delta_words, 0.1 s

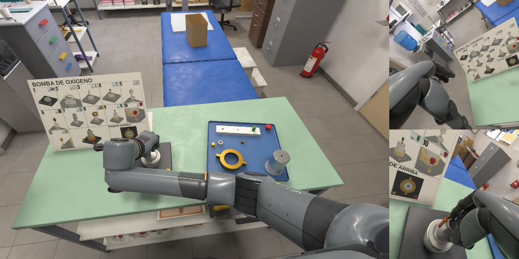R -173 584 381, -1 99 12, 38 -10 92, 18, tips 17 30 123, 25 67 125, 6 62 124, -14 43 56. L -460 223 171, 0 100 -1, 43 -1 -90, 96, tips 17 13 122, 29 -106 123, 6 -107 125, -18 -107 121. Base. Head -8 50. Camera 679, 0 77 64, 100 0 0

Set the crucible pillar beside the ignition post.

R right 0 open 1t500499500i500502500m500502500r500500500 L right 0 B500500500 E500500
